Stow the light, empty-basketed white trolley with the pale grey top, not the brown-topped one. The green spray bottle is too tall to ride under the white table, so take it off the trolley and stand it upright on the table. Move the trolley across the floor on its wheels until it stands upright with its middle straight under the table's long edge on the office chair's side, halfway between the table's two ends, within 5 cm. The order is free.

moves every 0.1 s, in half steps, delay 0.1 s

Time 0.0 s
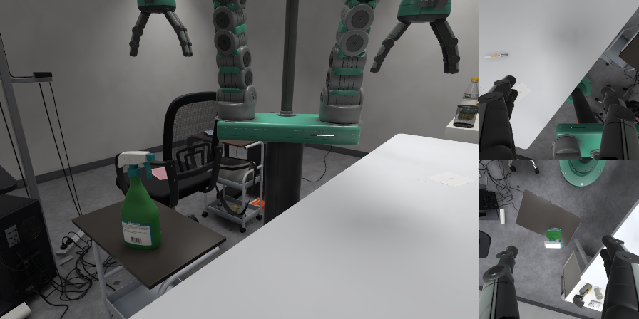C519 R450495447500600500598500479126t500425646i512574647m488574647e477411502 L594503415500600500402500521126t500575645i512426647m488426647e600415476

hold
R498502498500504500500t500506500i500494500m500494500 L512502502500498500500
R497506495500510500500t500512500i500489500m500489500 L528502500500494500500
R493512491500518500500i500489500m500489500 L554500502500488500500
R490518486500526500500t500510499i500490499m500490499 L578500503500482500500
R486524482500534500500t500507500i500489500m500489500 L598500506500478500500
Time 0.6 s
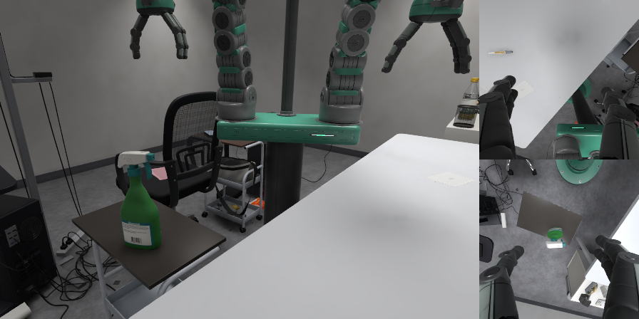C519 R449497445500600500594500467107t500437646i512561647m488561647e476412500 L605503415500600500401500512126t500575645i512426647m488426647e606415476

R485528478500542500500t500506500i500489500m500489500 L612500510500476500500
R484534473500548500500t500505500i500488500m500488500 L609500512500476500500
R480536473500552500500t500506500i500489500m500489500 L599500512500478498500
R480538471500554500500t500507500i500489500m500489500 L575500511502484498500
R480536471498554502500t500508500i500488500m500488500 L553500510500488498500
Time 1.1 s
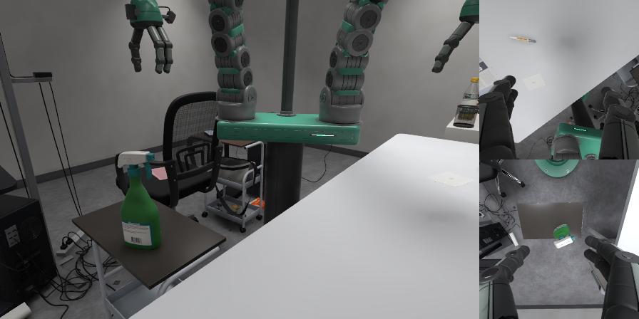C519 R444505439501600501574500433083t500446646i512546647m488546647e473417493 L630503418500600500400500494126t500575645i512426647m488426647e620415478

R480536471498554502500t500509500i500495500m500495500 L530500504
R478536471498556502500t500509500i500495500m500495500 L512500502500498500500
R478538471500556500500t500509500i500496500m500496500
R480538471500554500500t500509500
R480538473500554500500t500503499i500494499m500494499
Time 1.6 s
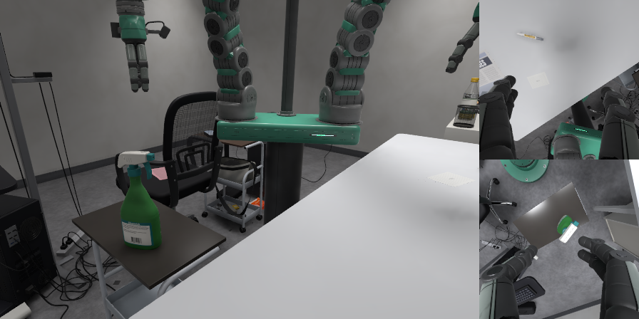C519 R438516430500600501527501404059t500460646i512536647m488536647e468426482 L635503419500600500401500490126t500575645i512426647m488426647e624416479

R482538473498554500500t500514498i500487498m500487498
R482544473498552500500t500502500i500499500m500499500
R482554473500548502500i500504500m500504500
R485564478500538502500i500507501m500507501
R490574486498528500500
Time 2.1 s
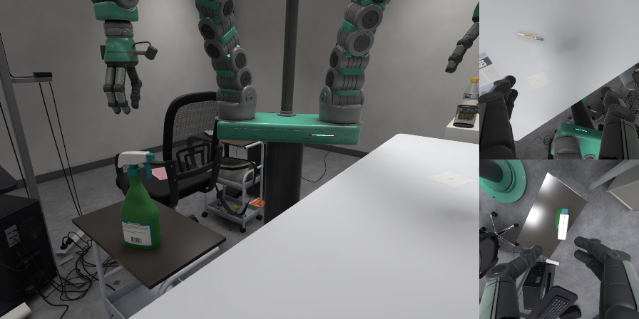C519 R434527424500600501486501401051t500465645i512533646m488533646e463434475 L635503419500600500401500490126t500575645i512426647m488426647e624416479

R495568493498516500500
R498552498
R500530500
hold
hold
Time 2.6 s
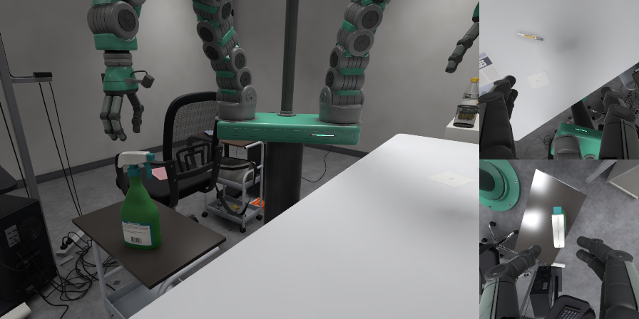C519 R433541422500600500476500403054t500464646i512535647m488535647e461442471 L635503419500600500401500490126t500575645i512426647m488426647e624416479

hold
R500500500
R500504500
R498516500
R498530502500502500500
R498548502
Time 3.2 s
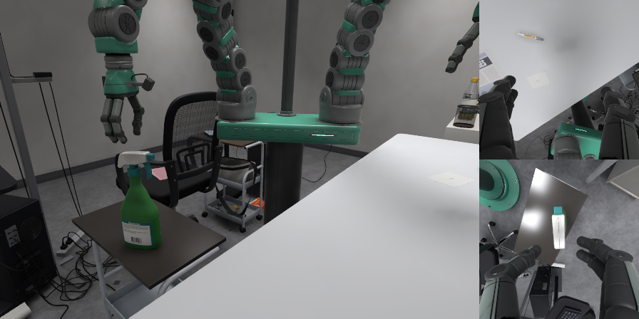C519 R433543422500600500476500403054t500464646i512535647m488535647e461443470 L635503419500600500401500490126t500575645i512426647m488426647e624416479

R500564500500502500500
R500576500
R500580502t500504500i500497500m500497500e499548480
R500574502t500505499i500496499m500496499
R500560502t500516496i500487498m500487498
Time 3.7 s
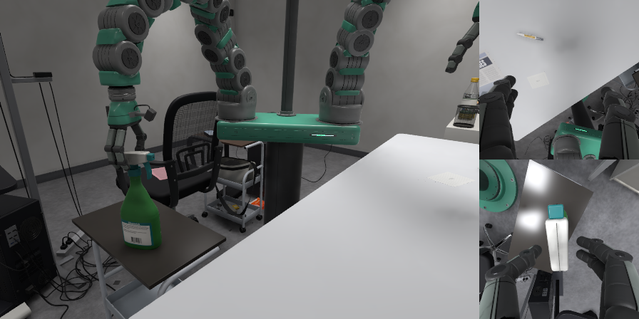C519 R432561423500600501475501403052t500465646i512534647m488534647e459452466 L635503419500600500401500490126t500575645i512426647m488426647e624416479

R500542500t500504500i500497500m500497500
R500526498498500502500t500498501i500501501m500501501
R502512498
R502504500
R500500500i500501500m500501500
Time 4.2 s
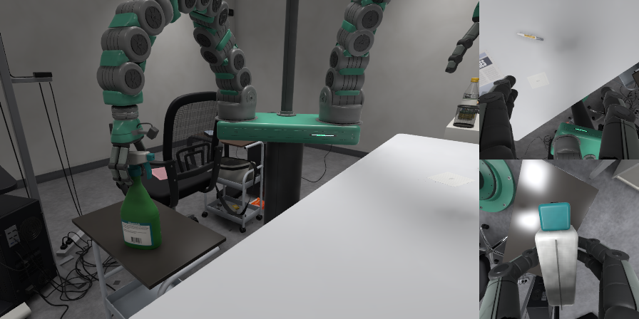C519 R433570423500600500474500403045t500468646i512531647m488531647e458459463 L635503419500600500401500490126t500575645i512426647m488426647e624416479

Rt500504500i500496500m500496500
Rt500505500i500495500m500495500
Rt500505500i500495500m500495500
Rt500505500i500495500m500495500
Rt500505500i500495500m500495500
Rt500505500i500495500m500495500
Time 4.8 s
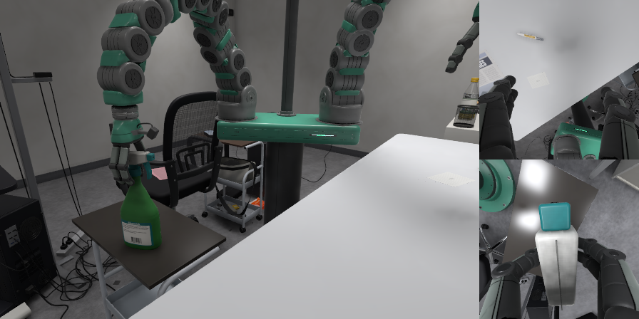C519 R432570423500600500474500403035t500474646i512526647m488526647e458459463 L635503419500600500401500490126t500575645i512426647m488426647e624416479

Rt500505500i500495500m500495500
Rt500505500i500495500m500495500
Rt500505500i500499500m500495500
Rt500501500m500495500
Rm500495500
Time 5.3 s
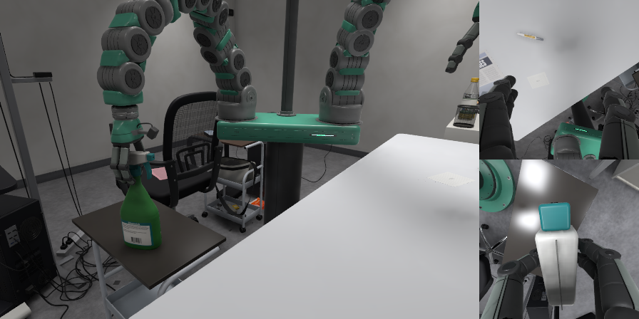C519 R432570423500600500474500403023t500480646i512521647m488519647e458459463 L635503419500600500401500490126t500575645i512426647m488426647e624416479

Rt500499500m500495500
Rm500494500
Rm500497500
Rt500514495i500489496m500491496
Rt500522490i500483494m500486493
Rt500525489i500481493m500483492
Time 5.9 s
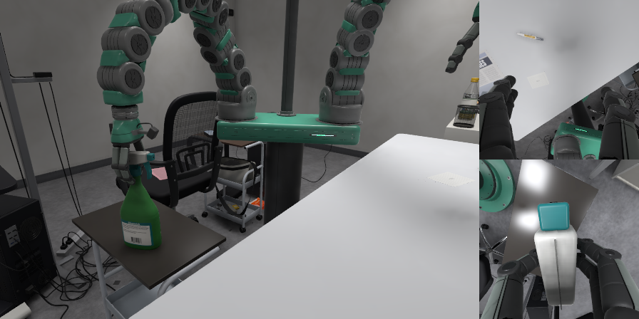C519 R432570423500600500474500403018t500482645i512521647m488512646e458459463 L635503419500600500401500490126t500575645i512426647m488426647e624416479

Rt500523489i500480493
Rm500486494
Ri500479492
hold
R500496500
R500480500
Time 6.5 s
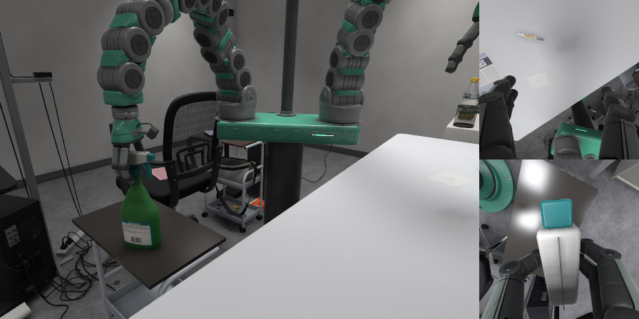C519 R432570423500600500474500403015t500483645i512521647m488510645e458459463 L635503419500600500401500490126t500575645i512426647m488426647e624416479

R500460500t500523489i500478492m500486494
R504436499t500526486i500475490m500484492
R510414497t500529484i500473488m500481490
R521402495t500529483i500470486
R533400497i500468485m500487494
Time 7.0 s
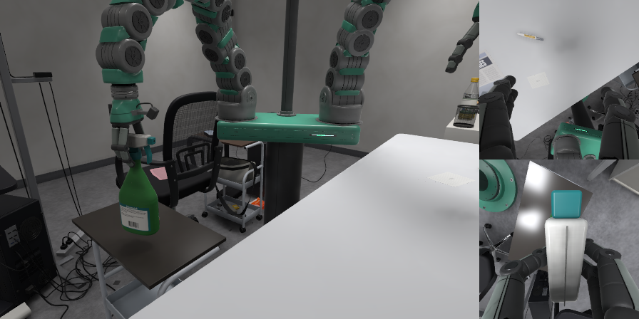C519 R435553422500600500475500403010t500486644i512522647m488503643e462448467 L635503419500600500401500490126t500575645i512426647m488426647e624416479

R539398495t500528484i500467485m500490496
R541400496i500466484m500495499
R539412495
R535424497
R525440495
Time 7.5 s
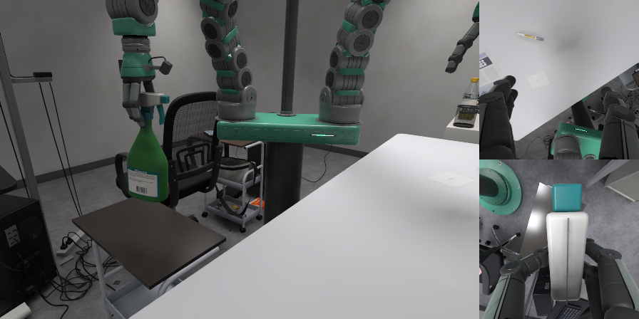C519 R444531421500600500475500403008t500487643i512523647m488501643e470437473 L635503419500600500401500490126t500575645i512426647m488426647e624416479

R516460498i500465483
R508480499
hold
hold
hold
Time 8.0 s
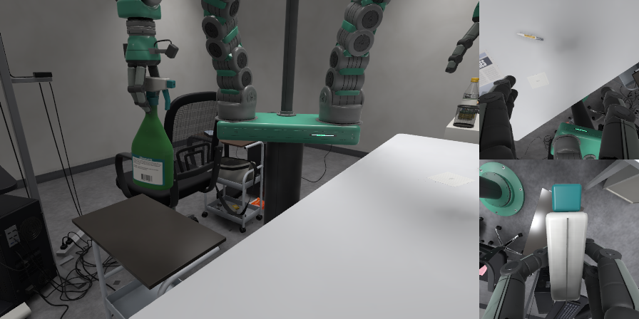C519 R447525421500600500474500403008t500487643i512523647m488501643e473433474 L635503419500600500401500490126t500575645i512426647m488426647e624416479

R514494498500502500500i500464482m500496498
R535494497498504500500
R555494494498504500500
R572496492498506498500m500497500
R592498489498508498500e568504502
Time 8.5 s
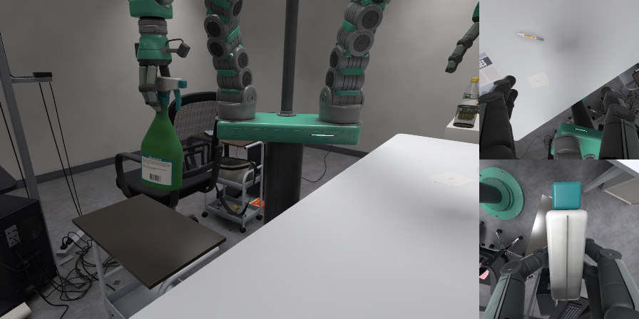C519 R458525419500600499471499404008t500487643i512523647m488501643e481432475 L635503419500600500401500490126t500575645i512426647m488426647e624416479

R609496489498510498500e582504504
R617494488498510498500e582502506
R621492487496510497500e580500507
R621494485496512497500e578502507
R623494485496512497500i500463481m500497498e574504505
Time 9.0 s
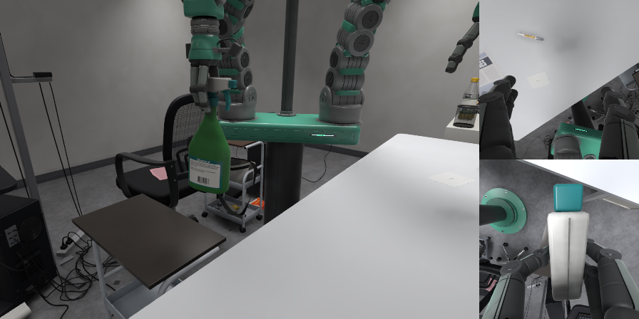C519 R489525416501600496462497408008t500487643i512523647m488501644e503434476 L635503419500600500401500490126t500575645i512426647m488426647e624416479

R623496485498510498500e570506504
R621496487498510498500m500498499
R619494487496512497500
R621492485496512497500
R623494485496510497500
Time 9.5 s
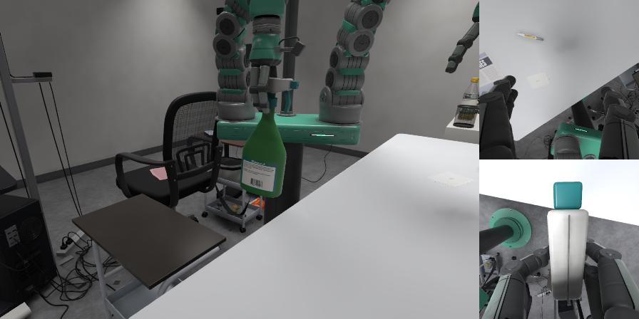C519 R522524412502600494453496412008t500487643i512523647m488501643e521437477 L635503419500600500401500490126t500575645i512426647m488426647e624416479

R621494485496510497500t500526485i500463480m500499500
R621492485496510497500
R619494487496510497500
R613498488496510497500
R603500488496510497500
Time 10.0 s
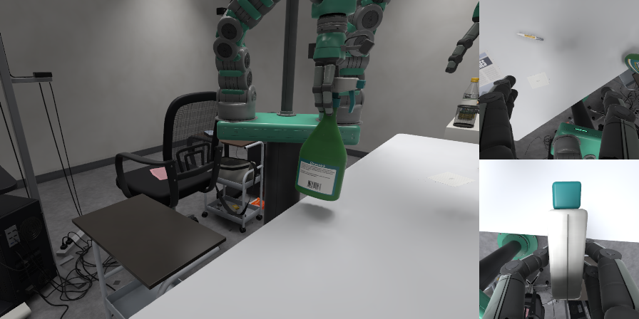C519 R554524409502600491444494417008t500487643i512523647m488501643e534443474 L635503419500600500401500490126t500575645i512426647m488426647e624416479

R583510488497508495500
R558522492498506498500e515534480
R527524494
R507528497
R498522500i500462479m500500501
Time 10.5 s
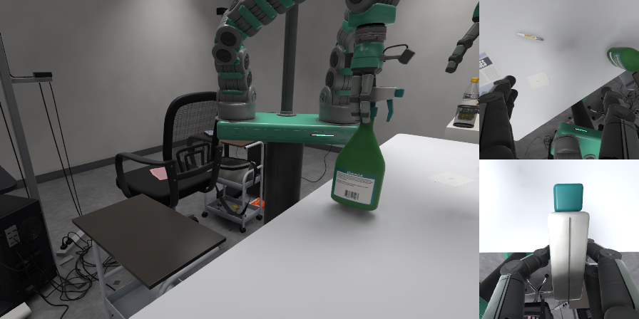C519 R568530407502599490441494420008t500487643i512523647m488501644e538450469 L635503419500600500401500490126t500575645i512426647m488426647e624416479

R498512500
R498504500
hold
R498496500
hold
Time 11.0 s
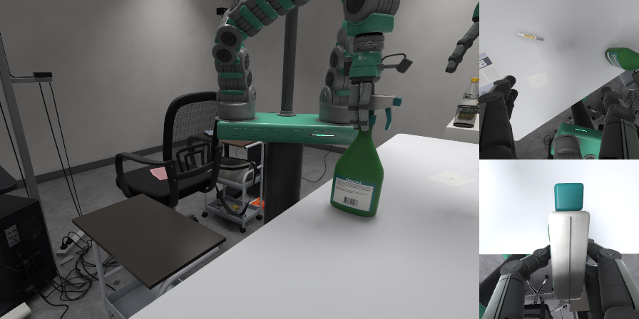C519 R567533407503599490441494420008t500487643i512523647m488502644e539451470 L635503419500600500401500490126t500575645i512426647m488426647e624416479

hold
hold
R500500500t500514494i500479491
Rt500499500i500499500
Ri500501500m500501500
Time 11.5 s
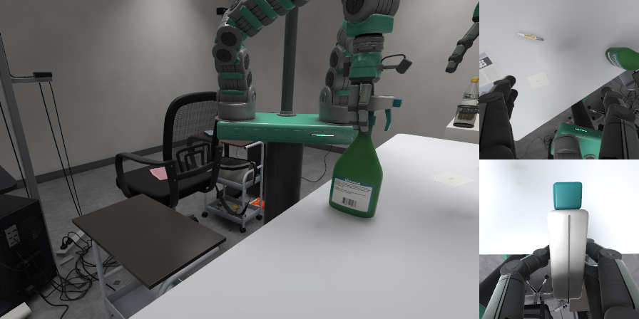C519 R567533407503599490441494420009t500487644i512524647m488502644e538451469 L635503419500600500401500490126t500575645i512426647m488426647e624416479

Rt500498500i500501500m500502500
Rt500498500i500501500m500503500
Rt500498500i500502500m500504500
Rt500491501i500507499m500517501
Rt500485501i500513498m500526501
Rt500486501i500513498m500533501
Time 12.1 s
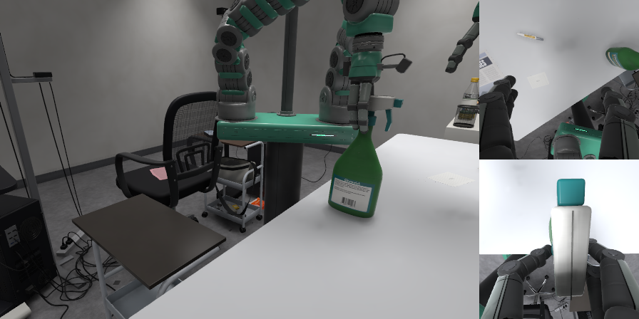C519 R567533407503599490441493420023t500480644i512530648m488510645e539451470 L635503419500600500401500490126t500575645i512426647m488426647e624416479

Ri500507499m500530500
Ri500499500m500523499
R500500500i500495500m500504500
Ri500494500m500492501
Ri500494500m500488501
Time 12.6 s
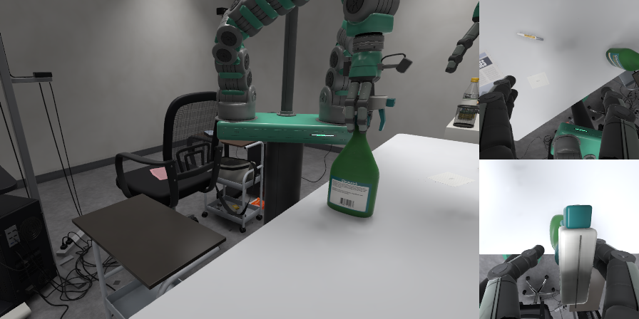C519 R567533407503599490441493420055t500468645i512537646m488544645e539451470 L635503419500600500401500490126t500575645i512426647m488426647e624416479

Rm500491501
hold
hold
hold
R500484500t500496500i500503500m500503500
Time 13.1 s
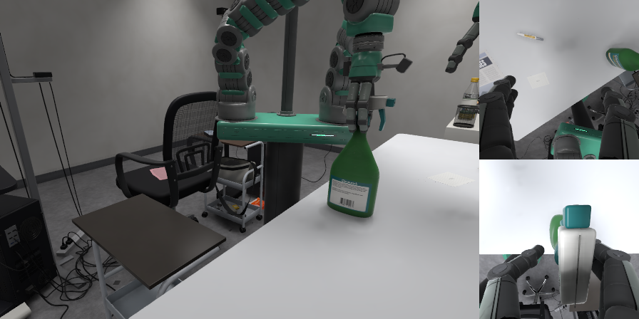C519 R567533407503599490441493420046t500468645i512531646m488532646e539451470 L635503419500600500401500490126t500575645i512426647m488426647e624416479

R500464500t500493500i500506500m500506500
R500440500i500506500
R498422500
R490410499500502500500
R475410494498506498500
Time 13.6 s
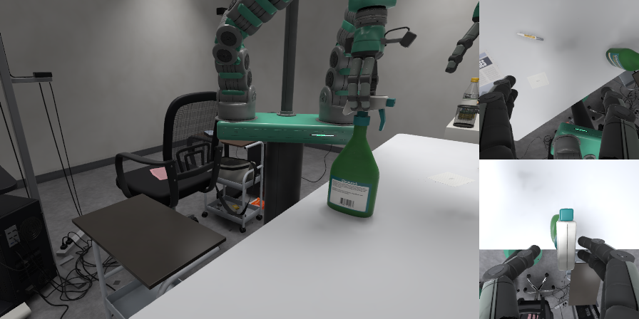C519 R567516407503599489440493420058t500462645i512537646m488537646e535444470 L635503419500600500401500490126t500575645i512426647m488426647e624416479

R435442489498512498500
R402476480498518498500
R380502477499524496500
R378516478497524495500
R380532479496524497500
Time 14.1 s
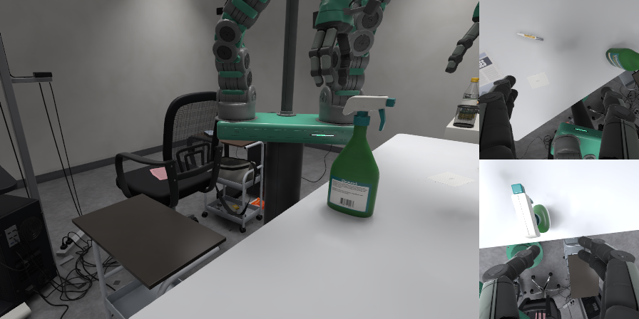C519 R545509402505599487429494430059t500461645i512537646m488537646e526436472 L635503419500600500401500490126t500575645i512426647m488426647e624416479

R384548479496524497500
R392560478496524497500
R396572481496522497500
R400576480494522499500
R400580482496522499500e456538480
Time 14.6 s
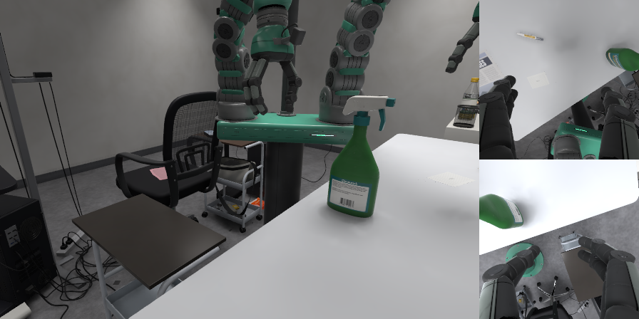C519 R515524397505599484416496447059t500461645i512537646m488537646e513437470 L635503419500600500401500490126t500575645i512426647m488426647e624416479

R401578484496522497500
R400580482496522497500
R402580482496522497500
R402580480494520499500
R401578484494520497500
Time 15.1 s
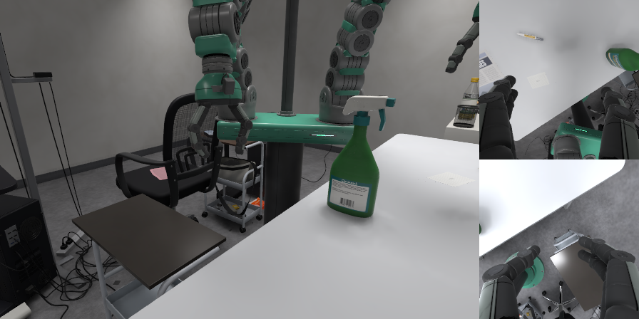C519 R486547391504598480406497466059t500461645i512537646m488537646e494450461 L635503419500600500401500490126t500575645i512426647m488426647e624416479

R400578482494522497500
R402582482496522497500
R404582480496522499500
R409586483496520499500
R415594484496518497500
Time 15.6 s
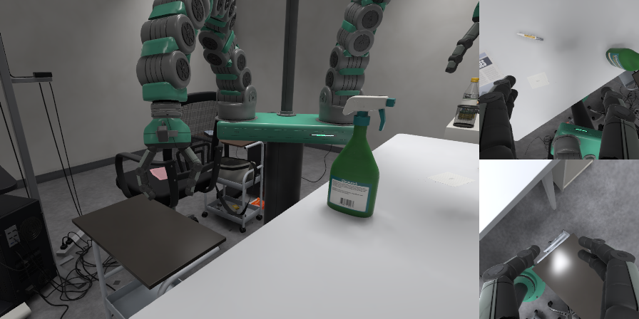C519 R462566387503597477401499483059t500461645i512537646m488537646e477461454 L635503419500600500401500490126t500575645i512426647m488426647e624416479

R427596486496514497500
R445598490496508499500
R463588493496504501500
R477580493
R486560496
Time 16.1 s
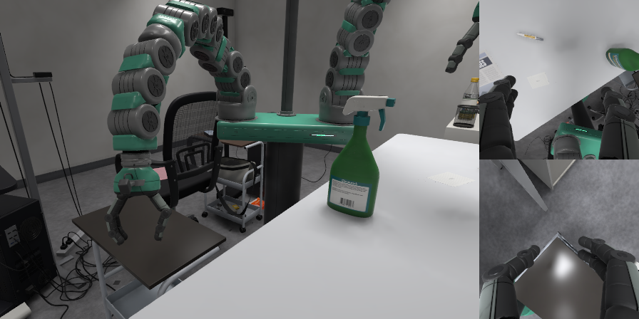C519 R446593384502597475400500492059t500461645i512537646m488537646e459483447 L635503419500600500401500490126t500575645i512426647m488426647e624416479

R492540497
R496520497
hold
R500500498500502500500
hold
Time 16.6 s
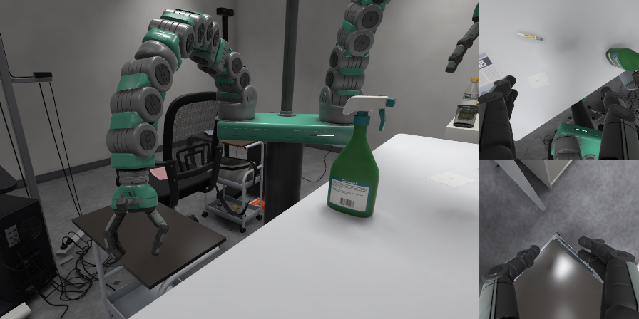C519 R445598384502597474400500493059t500461645i512537646m488537646e458488446 L635503419500600500401500490126t500575645i512426647m488426647e624416479

hold
R500514500
R502534500
R504556501500498500500
R506570501
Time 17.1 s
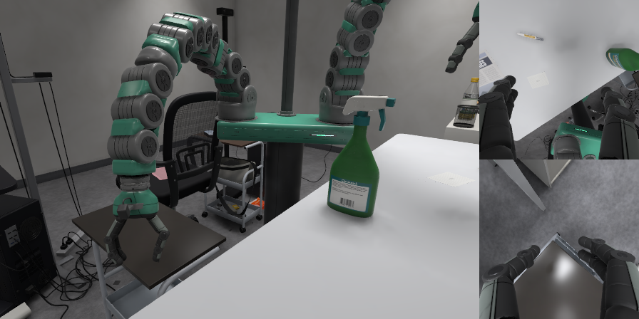C519 R445605383502597474400500493059t500461645i512537646m488537646e457493444 L635503419500600500401500490126t500575645i512426647m488426647e624416479

R506576501e493564495
R508572501
R515550506
R525530512
R536514517500496500500
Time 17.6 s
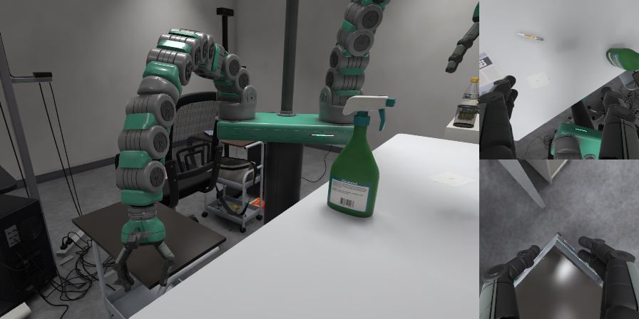C519 R449620384502597474400500492059t500461645i512537646m488537646e457505443 L635503419500600500401500490126t500575645i512426647m488426647e624416479

R545504523500492500500
R555500524500488500500
R564500529500486500500
R566500530500486500500m500493500
R569500528502486500500m500492499e556494516
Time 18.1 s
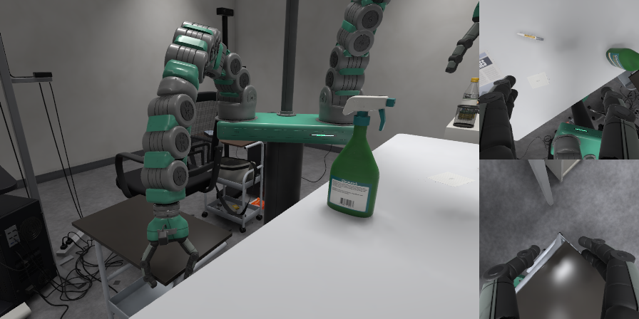C519 R463621391504596474402499481061t500461645i512537646m488543647e470502444 L635503419500600500401500490126t500575645i512426647m488426647e624416479

R571500524502486498500m500491499e556498516
R568500522502486498500m500489499
R554500516500488498500m500488499
R539500512500492498500m500488499
R521500509m500488499
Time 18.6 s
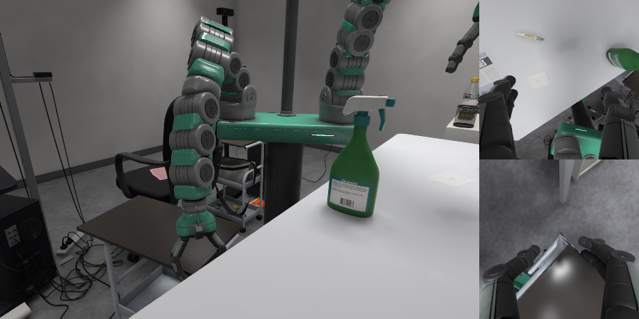C519 R478621395508596475405500470060t500461645i512537646m488540646e482502448 L635503419500600500401500490126t500575645i512426647m488426647e624416479

Rm500489499
R502500502
hold
R500498500m500496499
R501488492m500497500
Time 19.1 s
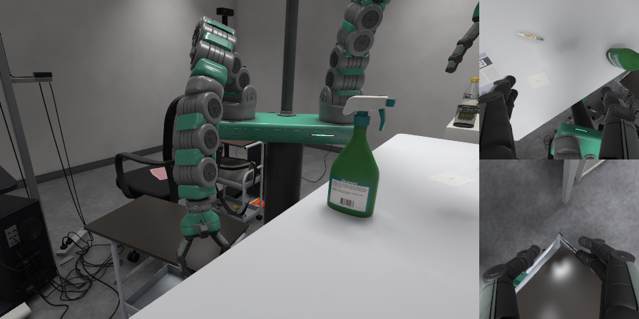C519 R479621395508596475405500470057t500461645i512537646m488534646e483502448 L635503419500600500401500490126t500575645i512426647m488426647e624416479

R503472482m500498500
R497446490m500499500
R485424504m500504500
R466416523m500506500
R449416535
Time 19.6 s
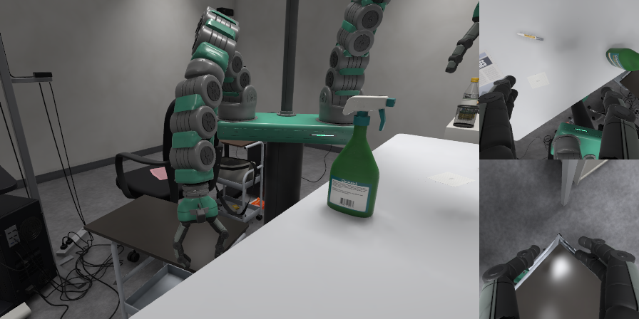C519 R476606395508596475405500470057t500461645i512537646m488534646e484489451 L635503419500600500401500490126t500575645i512426647m488426647e624416479

R433432543505506493500
R421454547508514483500
R408488549512524473500
R400512546513530465500
R389520553512536457500
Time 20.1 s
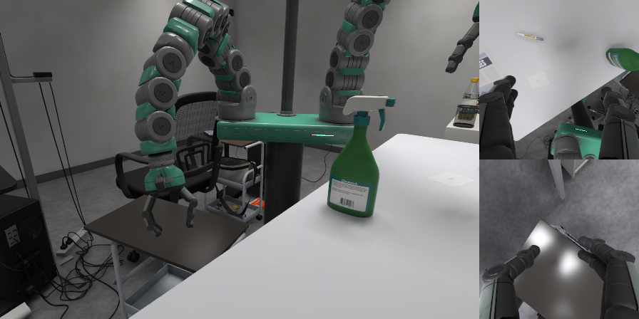C519 R457596406519596478403515483059t500461645i512537646m488537646e469480455 L635503419500600500401500490126t500575645i512426647m488426647e624416479

R380518560511540451500
R375510567507540451500
R375508571503538454500
R379500572500536458500
R384498578498534459500
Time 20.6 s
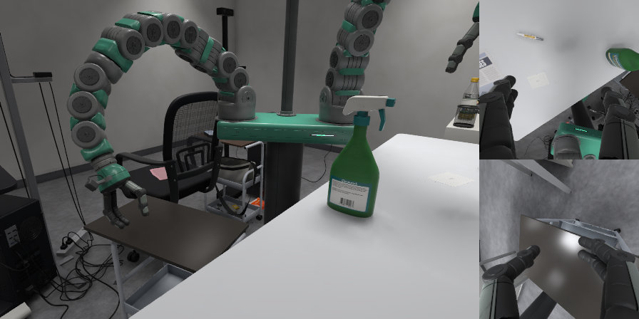C519 R423599425551581470421558520059t500461645i512537646m488537646e410491475 L635503419500600500401500490126t500575645i512426647m488426647e624416479

R387494583494532461500
R390490587491530462500
R396488592489528466500
R399486597488528470500
R407490600488526472500
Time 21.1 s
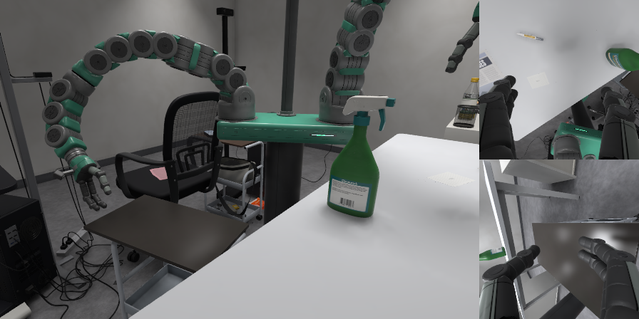C519 R395596448563558448451581532059t500461645i512537646m488537646e379504509 L635503419500600500401500490126t500575645i512426647m488426647e624416479

R415500599488524474500
R432536583489518480500e447582604
R453570558492512485500
R475588531495508491500
R490584511
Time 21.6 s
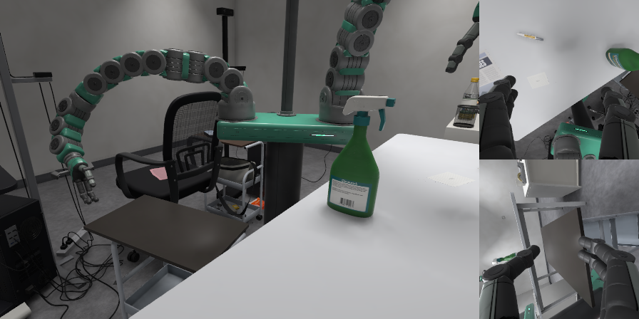C519 R379604466563543435470590531059t500461645i512537646m488537646e368521530 L635503419500600500401500490126t500575645i512426647m488426647e624416479

R500566502
R500544500500500500500
R500522498
hold
R500500500
